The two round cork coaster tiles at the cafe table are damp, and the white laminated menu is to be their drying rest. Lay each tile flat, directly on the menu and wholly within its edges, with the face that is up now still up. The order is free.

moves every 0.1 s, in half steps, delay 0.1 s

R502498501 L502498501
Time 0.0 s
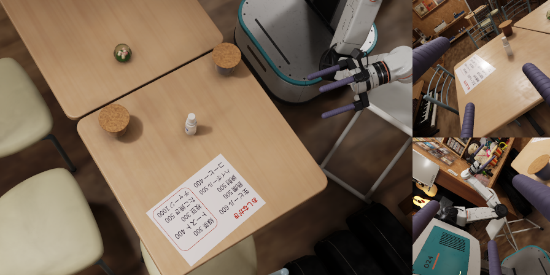C567 R530857574560507420420514442116e526841717 L596868442406518471476528593116e636940506

R502494501 L502494501
R502486501e498486499 L502486501e499488502
R502474501e498472499 L502474501e498474503
R503462502e498462499 L502462501e499464502
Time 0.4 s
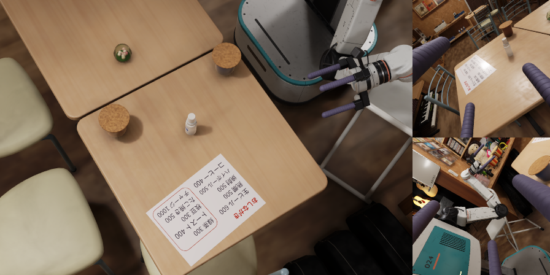C567 R530855574560507420420514442116e526840717 L596866442406518471477528593116e636939506

R503452502e500458497 L502452501e501458496
R503446500e500454497 L503446500e502454491
R503452500e498454496 L503454500e500456497
R502456501e500456497 L502458501e497458500
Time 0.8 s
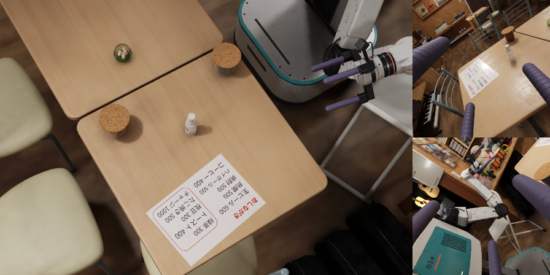C567 R530846574560507420420514442116e526831717 L596857442406518471476528593116e636930505

R502460501e498458499 L502460501e498462503
R502462501e497460498 L502460501e500462503
R502460501e498458499 L502460501e499462502
R502458501e498458499 L502458501e497460500
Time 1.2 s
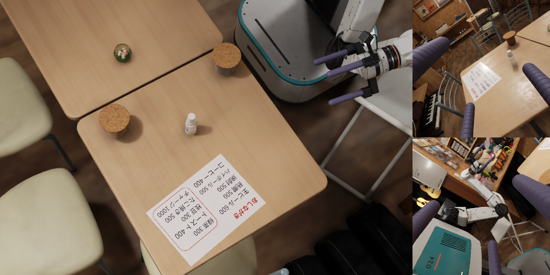C567 R530836574560507420420514442116e526822717 L596847442406518471477528593116e636921505

R502458501e498458499 L502460501e499460502
R502458501e498458499 L502458501e499460502
R502458501e498458499 L502458501e499460502
R503460502e498458499 L503458500e499460502
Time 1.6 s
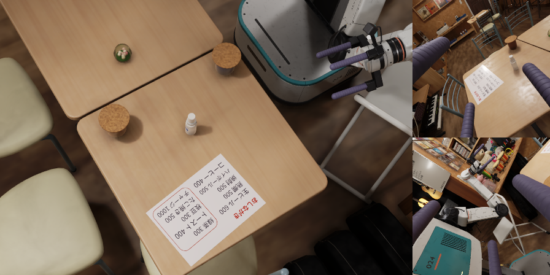C567 R530827574560507420420514442116e526813717 L596837442406518471477528593116e636912505

R503458502e498458499 L503458500e499460502
R502462501e497458498 L502464501e498462506
R502474501e495462496 L502474501e498470513
R502486501 L502486501e498482509
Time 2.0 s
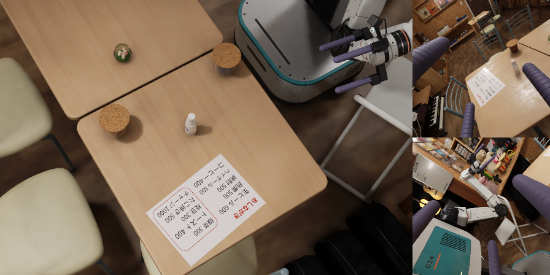C567 R530818574560507420420514442116e526804717 L596829442406518471477528593116e636903505

hold
hold
hold
hold
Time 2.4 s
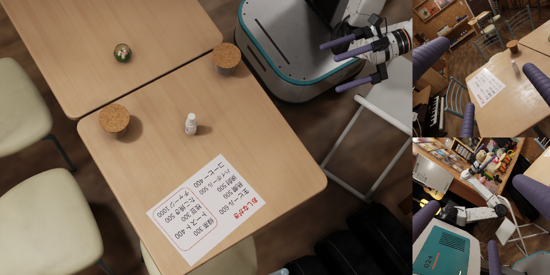C567 R530818574560507420420514442116e526801717 L596828442406518471477528593116e636901507

L500496500
L489500494502500504500
L474506488507500508500
L460510480510500510500
L448512473513500512500
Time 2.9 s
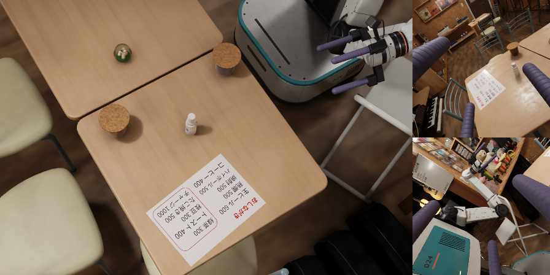C567 R530817574560507420420514442116e526801717 L593829440405516472476525594116e633900508

L432516467517500518500
L424520461520500520500
L420522457520500520500
L417520458520500520500
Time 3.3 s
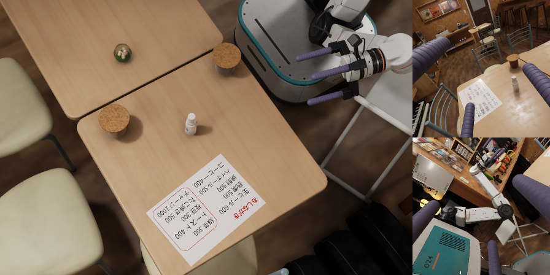C567 R530818574560507420420514442116e526801717 L578833432404508474474509596116e617898514

L417520458520500523500
L418520456520500523500
L419522454522500521500
L422522454522498521500
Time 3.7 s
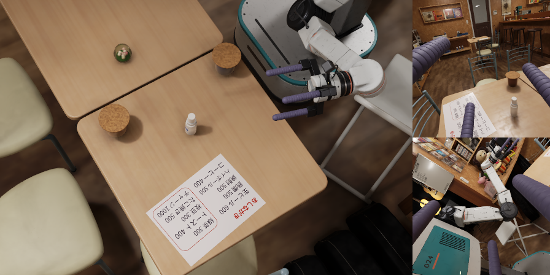C567 R529818574560507420420514442116e526801717 L559838423403495475476490597116e600890520

L424522455520498520500
L425520456520500520500
L436518462518500516500
L450516467515498514500
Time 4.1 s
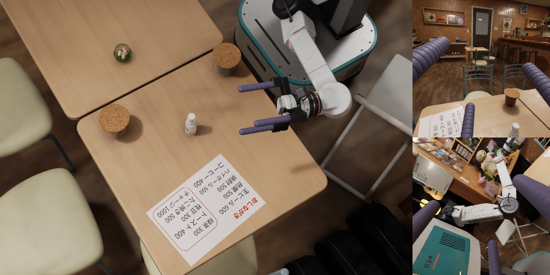C567 R529818574560507420420514442116e526802717 L543843414404485475479473594116e589880522

L466510475512498511500
L478506483508498506500
L490502490
L500500497
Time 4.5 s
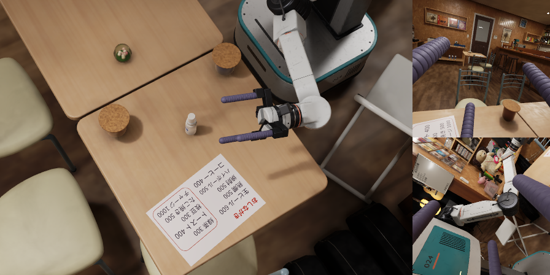C567 R529817574560507420420514442116e526802717 L531846407406479473483461591116e584874521

hold
hold
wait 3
L506498499
hold
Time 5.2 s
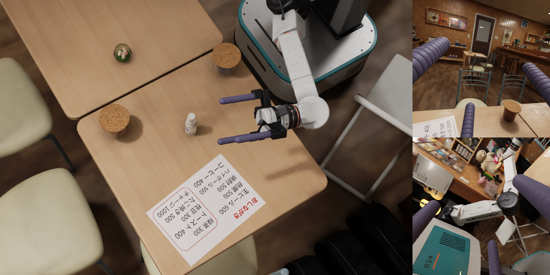C567 R529817574560507420420514442116e526802717 L531846407406479472482461590116e584874521

hold
hold
Le490486500
Le477468500
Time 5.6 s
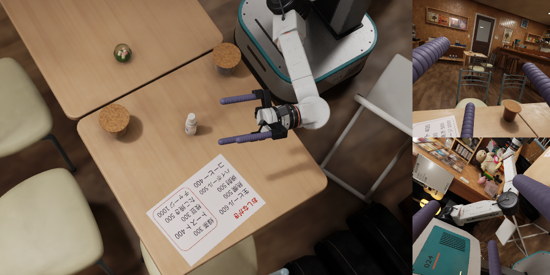C567 R530817574560507420420514442116e526802717 L531846406406479472482461590116e584874521

Le470458500
Le471456498
Le474454498
L503496500e475452496
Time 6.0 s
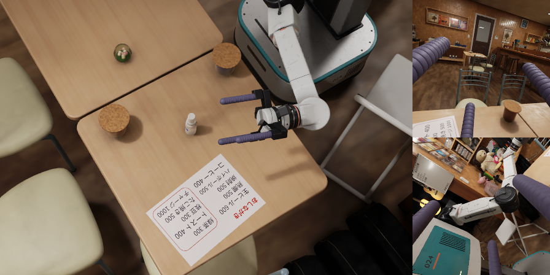C567 R529818574560507420420514442116e526802717 L531846406406479472482461590116e578866521

Le478452493
Le480452493
Le483450492
Le484450491
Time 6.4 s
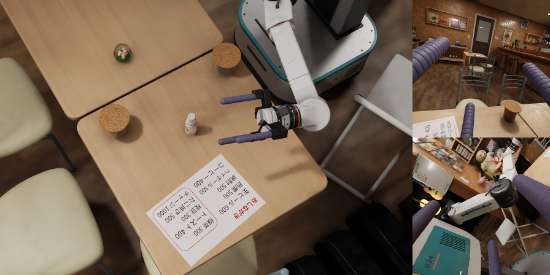C567 R529817574560507420420514442116e526802717 L531846406406479472482461590116e573856520

L503498500500500500500e487450488
Le488450489
Le491446486
Le494448485
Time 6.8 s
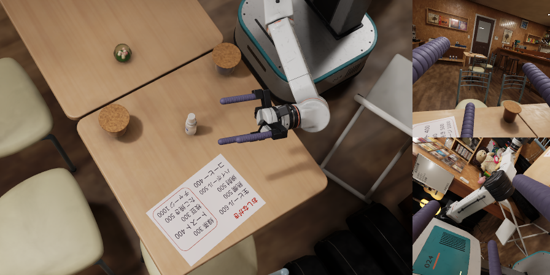C567 R529818574560507420420514442116e526802717 L531846406406478472482461590116e570844519

Le496452485
Le499450482
Le501446478
Le503444480
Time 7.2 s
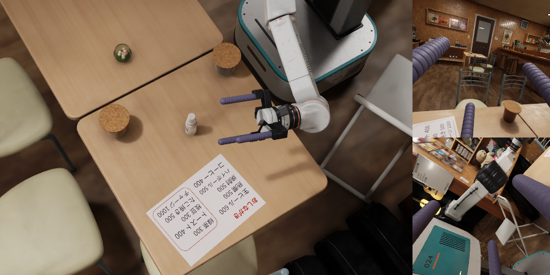C567 R529817574560507420420514442116e526802717 L531846406406478472482461590116e569833516

Le506448479
Le507450478
Re498490496 Le511448476
Le515448474
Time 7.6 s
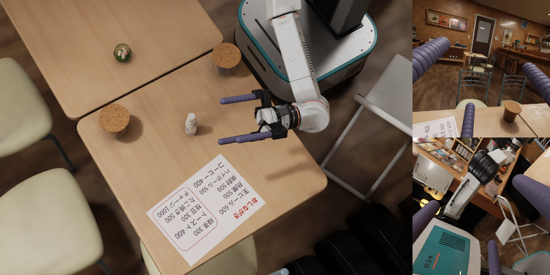C567 R529817574560507420420514442116e526801717 L531846406407478472482461590116e570821512

Le518450473
Le522446471
Le524448471
Le530448467
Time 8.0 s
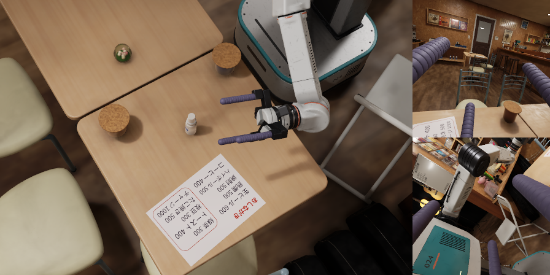C567 R529817574560507420420514442116e526801717 L531846406407478472482461590116e573809506

Le534450465
Le538454463
Le540456463
Le544458461
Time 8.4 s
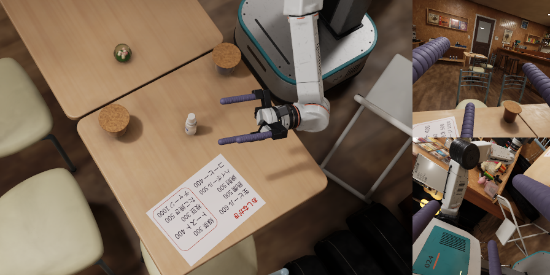C567 R530818574560507420420514442116e526801717 L531846406407478472482461590116e580797499

Le549460462
Le553466460
Le556470459
Le558474459
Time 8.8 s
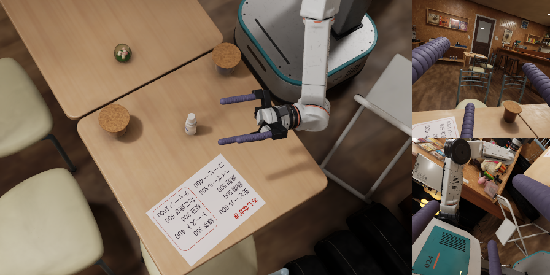C567 R530817574560507420420514442116e526801717 L531846406407478472482461590116e591788491

Le550482467
hold
hold
hold
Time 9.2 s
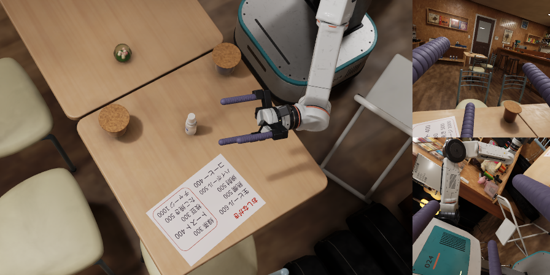C567 R530817574560507420420514442116e526801717 L531846406406478472482461590116e601783485

L492500507506500499500
L484502511511498498500
L474506515515494496500
L466510519521492496500
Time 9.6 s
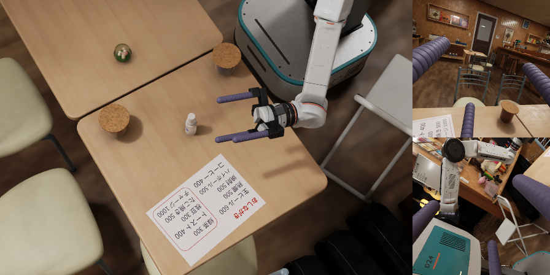C567 R530817574560507420420514442116e526801717 L528847408407481470481456588116e600782486

L455512526526492495500
L447518530530492493500e488476526
L442522534530490493500e488480526
L443524532532490494500
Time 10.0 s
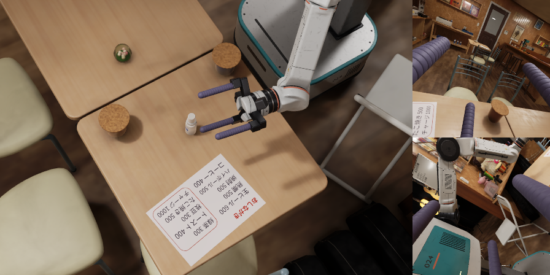C567 R529817574560507420420514442116e526801717 L517851413408492461473440575116e597777492

L439528534533490492500
L438528533533490492500
L439528534533490492500
L439532534533490492500e486500515
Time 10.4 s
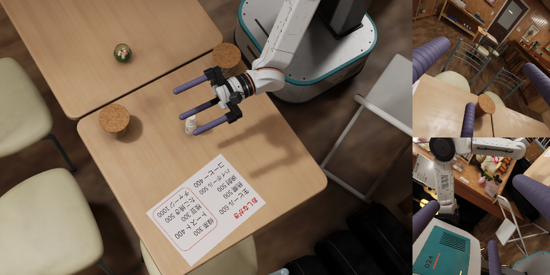C567 R529817574560507420420514442116e526801717 L503858421411507454465425556116e594774498

L438534533532490491500e486506509
L439536532532490491500
L442536531533490492500
L442536531533490492500
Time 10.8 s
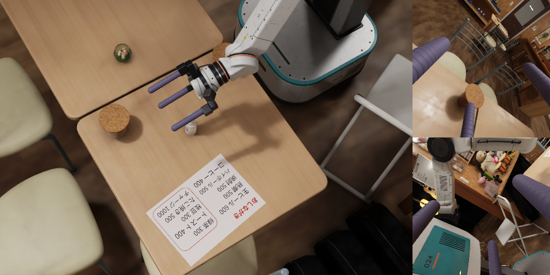C567 R529817574560507420420514442116e526801717 L488866428416524451457416532116e591775501

L441536528533490492500
L442536527532492494500
L444536525532492494500
L446536522532490491500
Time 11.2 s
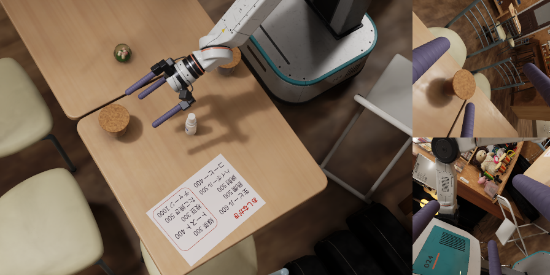C567 R529817575560507420420514442116e526801717 L474874434421541454451413507116e586780502

L450534520532490491500
L454532518530492493500
L460526513526494495500
L470520507521494496500
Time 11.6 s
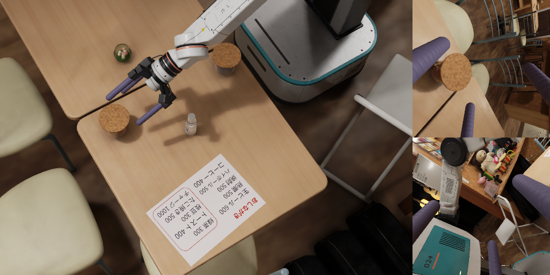C567 R529817575560507420420514442116e526801717 L464881438427554459447416485116e581789503

L479514504515494496500
L486508505511496498500
L496502502
L503500500
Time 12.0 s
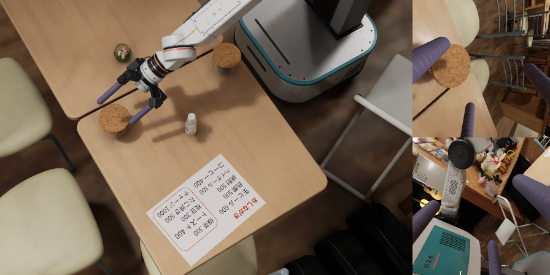C567 R529817575560507420420514442116e526801717 L457885440430561464446421471116e578796503

hold
hold
L498508496
L493520492
L487532490
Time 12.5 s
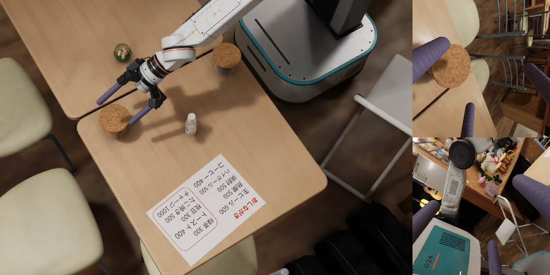C567 R529817575560507420420514442116e526801717 L457886439430561464446421472116e578798503

L486538489
L486540489500502500500
L486534489
L490524490
